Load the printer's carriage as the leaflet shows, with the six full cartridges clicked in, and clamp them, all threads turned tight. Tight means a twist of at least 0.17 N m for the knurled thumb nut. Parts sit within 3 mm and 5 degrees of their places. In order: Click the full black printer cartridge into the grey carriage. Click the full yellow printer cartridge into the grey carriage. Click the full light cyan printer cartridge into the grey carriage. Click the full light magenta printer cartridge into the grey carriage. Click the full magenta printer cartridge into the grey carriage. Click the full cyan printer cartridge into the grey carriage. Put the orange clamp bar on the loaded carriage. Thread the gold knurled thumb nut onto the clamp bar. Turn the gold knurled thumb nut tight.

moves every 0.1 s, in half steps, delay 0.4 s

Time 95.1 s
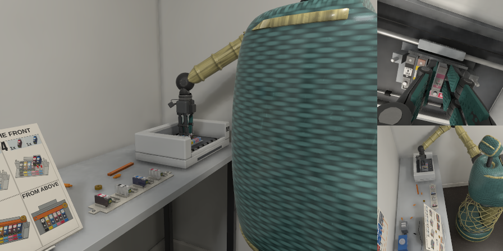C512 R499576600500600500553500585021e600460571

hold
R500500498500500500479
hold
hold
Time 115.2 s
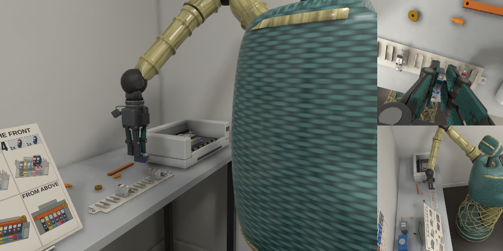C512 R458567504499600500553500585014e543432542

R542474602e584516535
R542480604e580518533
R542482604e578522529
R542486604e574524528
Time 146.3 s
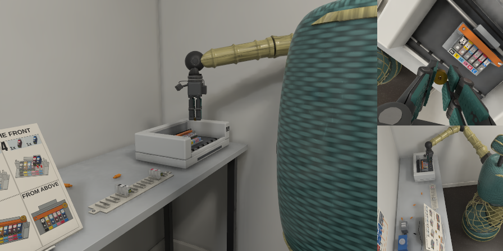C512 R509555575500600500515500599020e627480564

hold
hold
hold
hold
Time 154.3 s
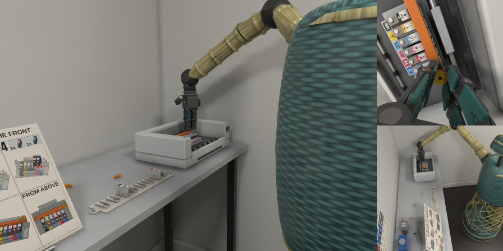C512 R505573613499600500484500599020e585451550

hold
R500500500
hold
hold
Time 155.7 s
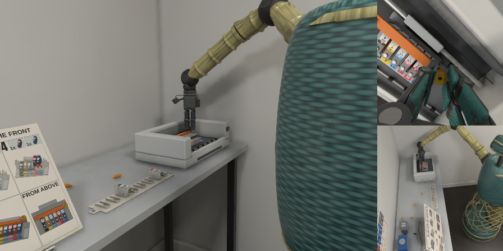C512 R505573613499600500511500599023e583451549

R500500498500488500500
R500504498500470500500
R500504498500438500500
R500502498500410500500
R500498500502396500500
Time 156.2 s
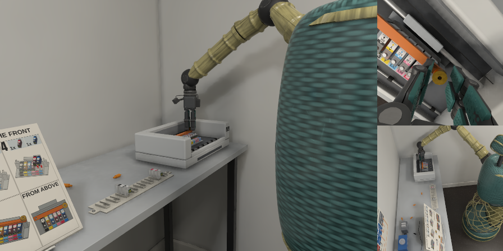C512 R505574613499600500510500599032e584451549

R500498500502392500500
R498498498500392500500
R500500498500392500500e529530518
R500500500502392500500
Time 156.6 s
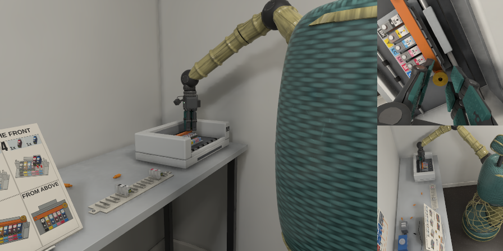C512 R505574613500600499459500591032e591457554

R500498498502392500500
R500498498500392500500
R500498498500392502500
R500500500500392500500
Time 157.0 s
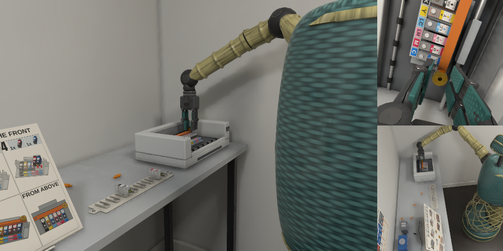C512 R505574613500600500406500533032e597463558

R500500498502394500500
R498498498502392500500
R500500498500392500500
R500500498500394500500e512520507
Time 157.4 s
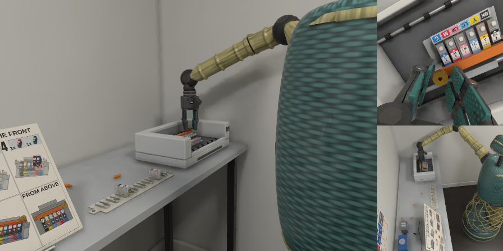C512 R505574613500600500411500454032e603470562

R500500500500392500500
R500498498500394500500
R500498498500396500500
R500498498502396500500
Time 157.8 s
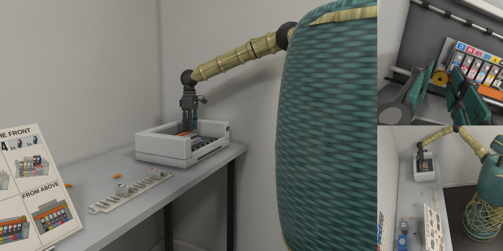C512 R505574613500600500472500404032e606475564

R500500500502398500500
R500498498500398500500
R498498498500398500500
R500500498500396500500
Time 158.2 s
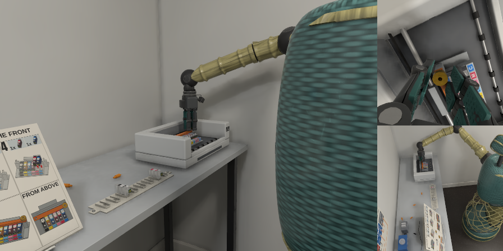C512 R505574613501600500548500413032e609480565

R500500500500396500500
R500498498500406500500
R500498498500424500500
R500498498502448500500
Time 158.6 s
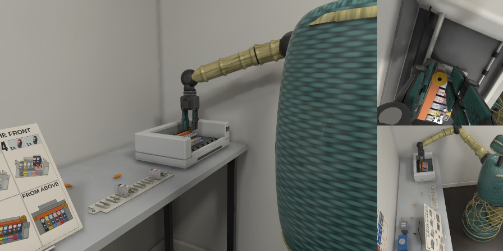C512 R505574613500600500596500471032e610484566

R500498498502474500500
hold
hold
R498500498500502500482
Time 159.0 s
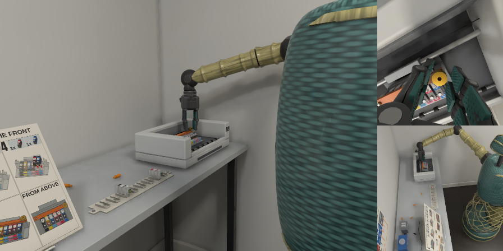C512 R505574613500600500594500534032e611486567

hold
hold
hold
R500498500500510500500
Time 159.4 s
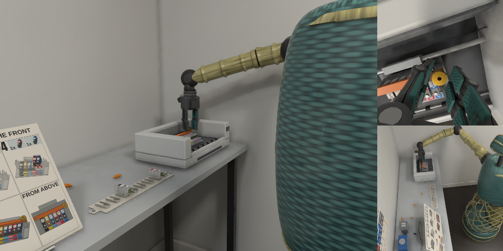C512 R505574613500600500592500540032e611486567

R500498500500534500500
R500498500500560500490
R500498500500582500500
R500498500500598500500
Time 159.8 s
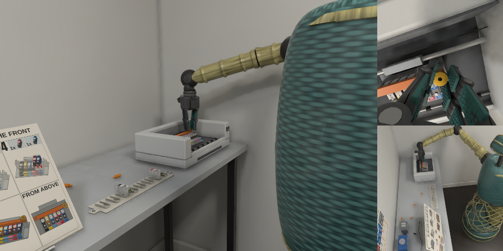C512 R504574613500600500592500539020e611486567

R500498500500604500500e492480495
R500498500500606500500
R500498500500608500500
R500498500500606500500
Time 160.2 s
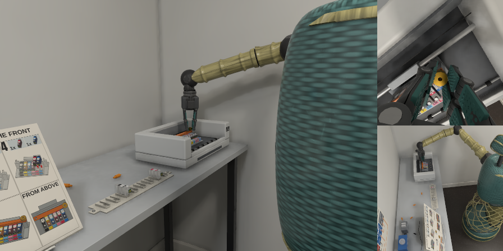C512 R504574613500600500600500490020e610484566

R500498500500606500500
R500498500500608500500
R500498500500606500500
R500498500500606500500e489474491
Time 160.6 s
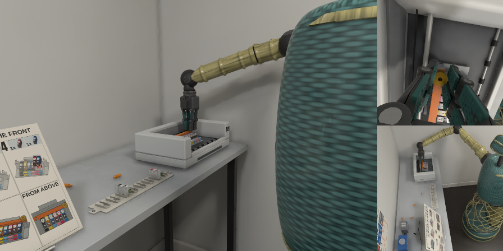C512 R504574613500600500563500422020e608480565

R500498500500606500500
R500498500500606500500
R500498500500606500500
R500498500500608500500
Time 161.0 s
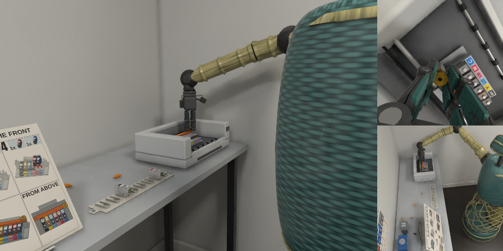C512 R504575613501600500488500401020e606475564

R500496500500608500500e481470487
R500496498500608500500
R500496498500606500500
R500496498500606500500
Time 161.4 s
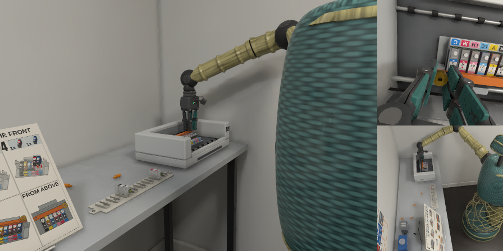C512 R505575613500600500421500439020e603471562

R500496498500606500500e471466482
R500498498498606500500
R500498498498606500500
R500498498500606498500
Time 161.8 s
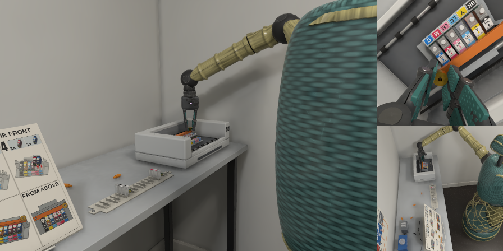C512 R505575613500600500401500515020e598464559

R500498498500606498500e456464475
R500498498498598498500
R500498498498580498500
R500496498500556500500
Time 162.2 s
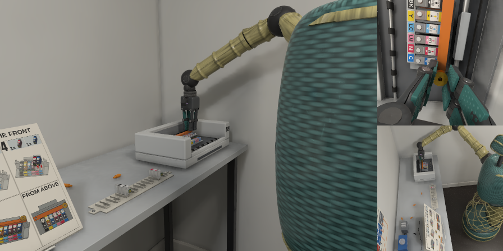C512 R505575613499600500442500581020e592457555

R500496498500528500500
hold
hold
hold
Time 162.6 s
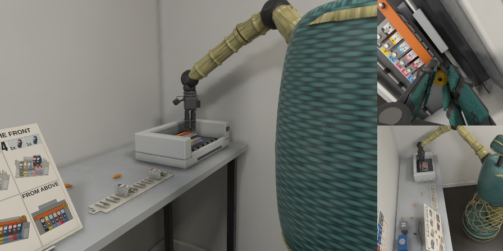C512 R505575613500600500504500600020e585452550

hold
hold
R498494498
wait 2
R498494498500500500512
hold
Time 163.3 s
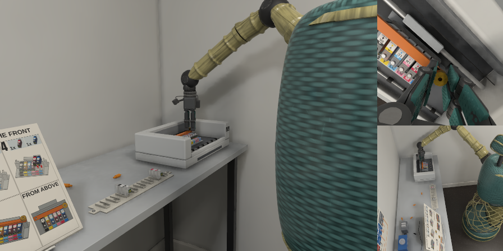C512 R505575613500600500511500599020e585452550

hold
hold
R502500500500494500500
R502502500500478500500
R500500498500456500500
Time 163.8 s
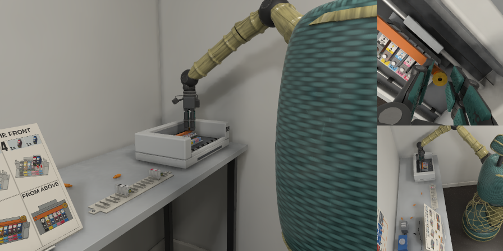C512 R504574613500600500511500599032e584452550

R500500498502424500500
R502500500502402500500
R502500498500394500500e533530520
R500500498500392500500
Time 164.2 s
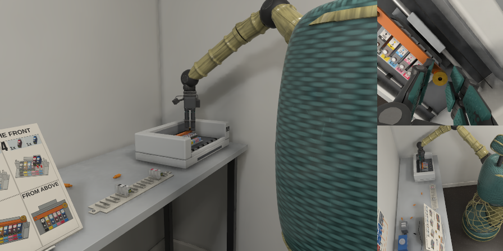C512 R504574613500600500494500600032e587453552

R498498498502392500500
R500496500502392500500
R502498500500392500500
R500500498500394500500
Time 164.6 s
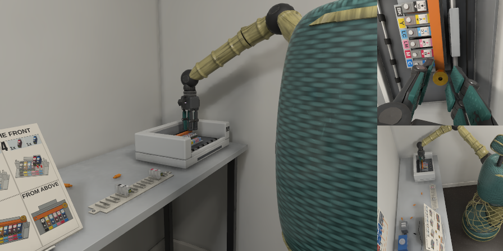C512 R505574613500600500426500568032e594460556

R498500498500392500500
R500498498500392500500
R500500498502394500500
R500498500502392502500e517520509
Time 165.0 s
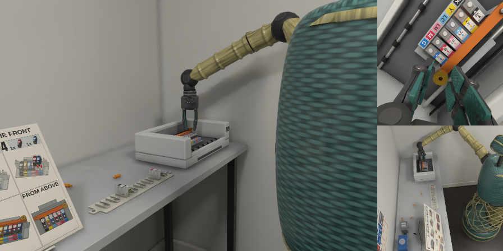C512 R505574613500600500400500493032e600467560

R500500498500392500500
R500500498500394500500
R500500498500394500500
R500498498500396500500
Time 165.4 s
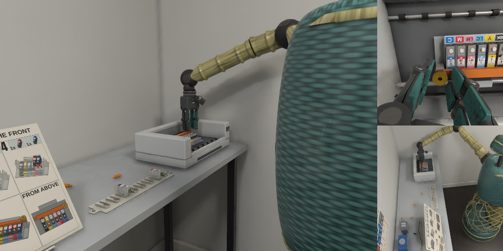C512 R505574613500600500436500423032e605472562

R500498500502398500500
R498498498502398500500
R500500498500398500500
R500500498500396500500
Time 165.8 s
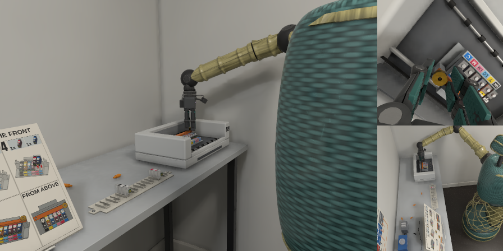C512 R505574613501600500510500401032e607478564

R500498500500396500500
R500498498500398500500
R500498498502398500500
R500498498502398500500
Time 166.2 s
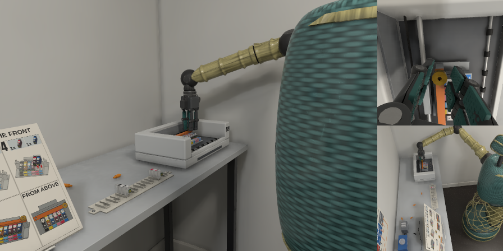C512 R505574613500600500577500436032e610482566

R500500498500412500500
R498500498500430500500
R500498500500460500500
R500498498500484500500
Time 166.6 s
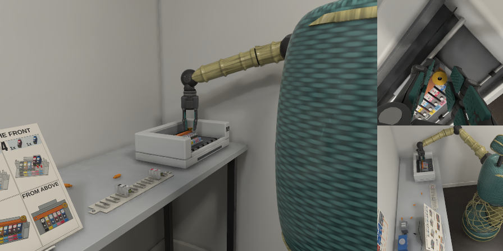C512 R505574613500600501600500507032e611485567

R500498498
R498498498500500500482
hold
hold
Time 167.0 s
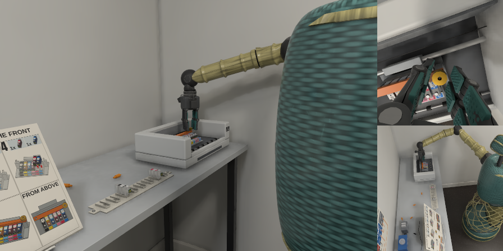C512 R505574613500600500592500540032e612487567

hold
R500498498500502500500
R500498498500520500500
R500498498500544500490
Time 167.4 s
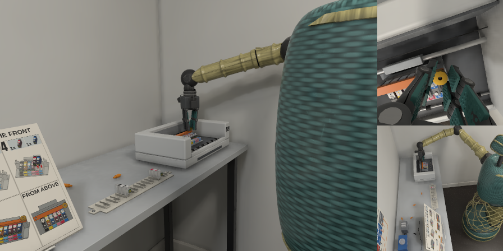C512 R504574613500600500592500540022e612487567

R500498498500570500500
R500498500500590500500
R500498500500600500500
R500498500500602500500
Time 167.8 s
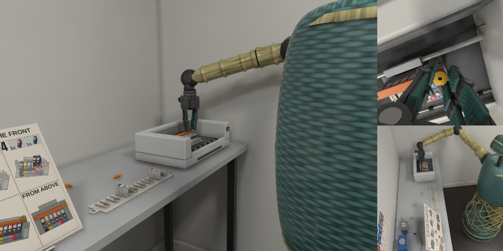C512 R505574613500600500597500525021e611486567

R500498500500602500500
R500498500500604500500e490476493
R500498500498606500500
R500498500498606500500
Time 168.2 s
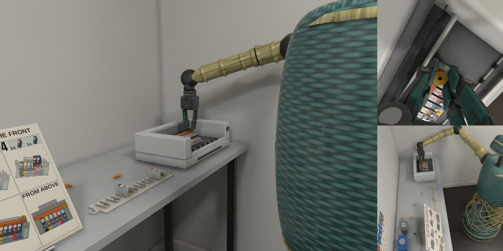C512 R504574613500600500590500456021e610483566

R500498498500608500500
R502498498500608500500
R502498498500606500500
R502498498498606498500
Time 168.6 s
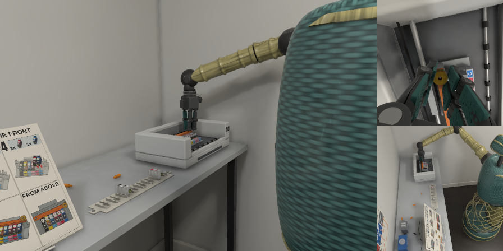C512 R504574613500600500532500405021e608479565

R500498498498606500500
R500498498498606500500
R500498498498606500500
R500498498498608500500e477468487
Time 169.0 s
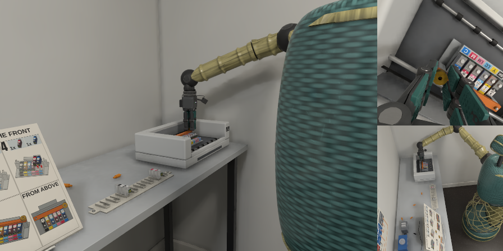C512 R504574613500600500454500411021e606474563

R500498498498606500500
R500498498498606498500
R500498498498606498500
R500498498500606500500
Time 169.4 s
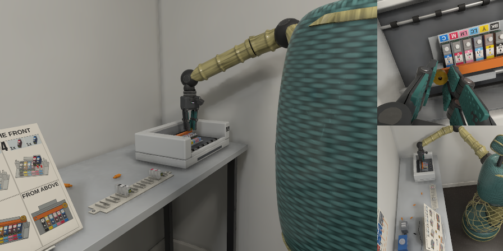C512 R505574613500600500404500471021e602469561

R500498498500606500500
R500498498500606498500
R500498498500606498500
R500498498500606498500e458464475
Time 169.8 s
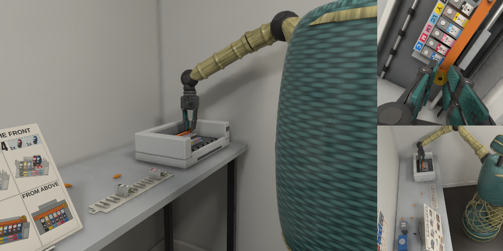C512 R505574613500600499413500548020e597462558

R500498498500594498500
R500498498500574498500
R500498498500548500500
R500498498500520500500
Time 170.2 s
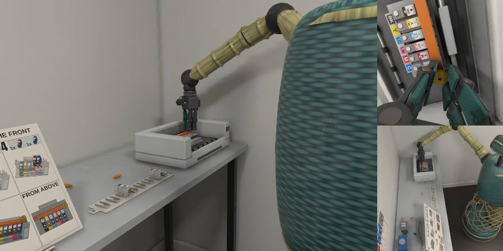C512 R505574613499600500474500596020e590456553

hold
hold
hold
hold
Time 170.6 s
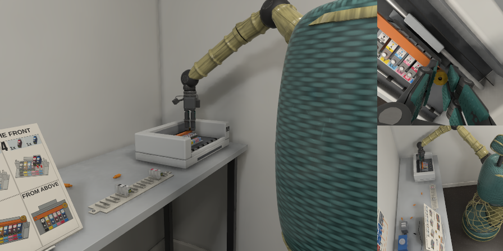C512 R505574613500600500511500599020e586452551

R500500498
hold
hold
R500500498500500500512
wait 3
R500498498500496500500
R498500500500482500500
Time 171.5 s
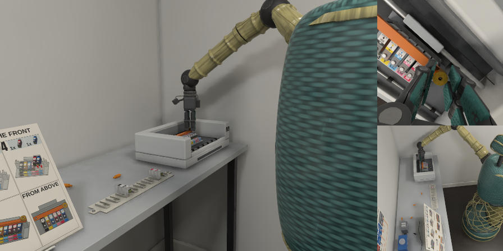C512 R505574613500600500511500599032e586452551

R500500500500462500500
R500500500500430500500
R500500500500404500500
R500500500500394500500e531530520
R500500498502392500500
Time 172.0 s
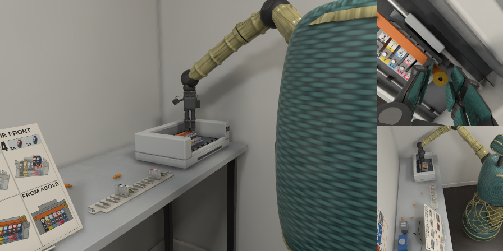C512 R504574613500600500502500600032e587454552

R500498498502392500500
R500498498500394500500
R500498500500392500500
R500500500500392500500
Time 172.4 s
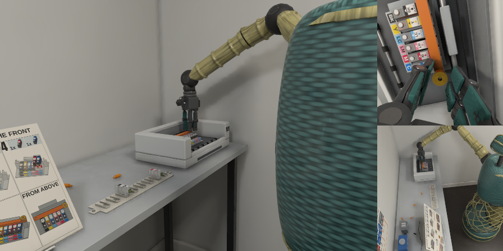C512 R505575613500600499436501577032e594460556

R500498498500392502500
R500500498502392502500
R500500498502392500500
R500498498500394500500
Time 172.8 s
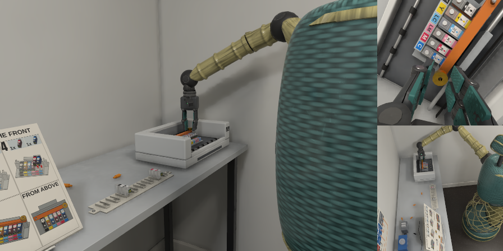C512 R505575613501600500400501507032e600467560

R500498498500392500500
R500498500502392500500e510518507
R500500498502396500500
R500500498500398500500
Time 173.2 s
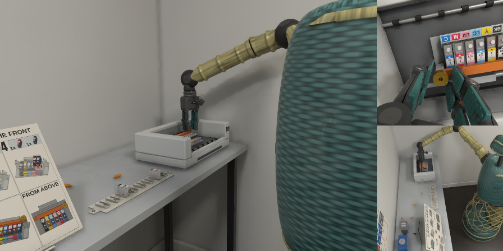C512 R504575613500600500426500433032e605474563

R500498498500396500500
R500498500500396500500
R500500498500398500500
R498500498500398500500
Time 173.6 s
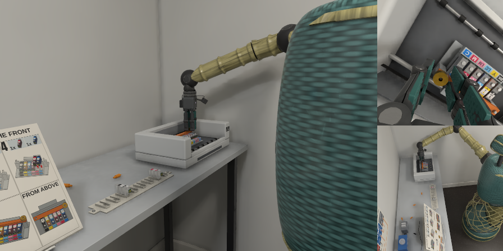C512 R505575613501600500496500400032e607478565

R498498498502398500500
R500498498502398500500
R502498498500398500500
R500500498500396500500
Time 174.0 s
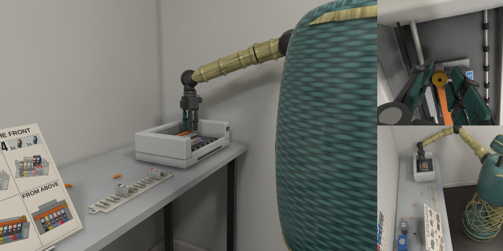C512 R505575613500600500567500426032e609482566

R498500500500408500500
R498498500500426500500
R500498498500454500500
R500498498502480500500
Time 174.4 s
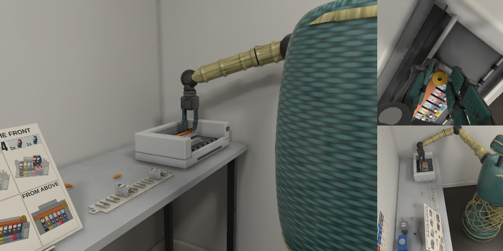C512 R505575613500600500600500494032e611485567

hold
R500500498500500500481
hold
hold
